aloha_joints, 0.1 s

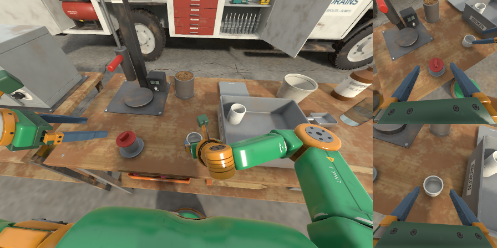R joints 80 23 -91 135 -140 98 94, 366 -17 82, 62 14 -77, 24 -97 1, 80. L joints -7 66 62 129 -78 105 4, 309 286 215, 59 -28 -76, -44 -90 -1, 80. Torso joints 750. Camera 127 8 492, 61 5 -79, 8 -100 0
[-0.123, 1.159, 1.086, 2.258, -1.361, 1.840, 0.062, 1.00, 1.399, 0.397, -1.587, 2.355, -2.435, 1.714, 1.641, 1.00, 0.750]

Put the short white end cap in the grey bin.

[-0.123, 1.159, 1.085, 2.258, -1.362, 1.840, 0.063, 1.00, 1.394, 0.393, -1.591, 2.346, -2.441, 1.707, 1.638, 1.00, 0.750]
